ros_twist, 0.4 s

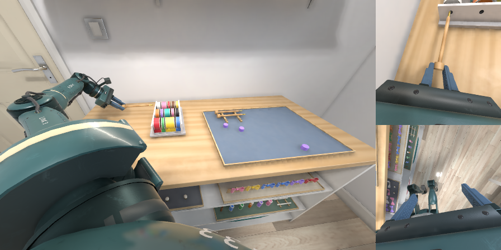R 379 -295 1107, 0 0 -100, 0 -100 0, 110. L 223 786 844, 63 -12 -77, -53 -79 -30, 23. Base. Head 49 37. Camera 87 66 1187, 53 60 -60, 75 -66 0

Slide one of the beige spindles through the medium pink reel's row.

right_twist: {linear: {x: 0.000, y: 0.000, z: 0.000}, angular: {x: 0.00, y: 0.00, z: 0.00}}
right_gripper: {position: 0.110}
left_twist: {linear: {x: 0.026, y: -0.018, z: -0.023}, angular: {x: 0.00, y: 0.00, z: 0.00}}
left_gripper: {position: 0.000}
cmd_vel: {linear: {x: 0.000, y: 0.000}, angular: {z: 0.000}}
head: {pan: 0.00, tilt: 0.00}
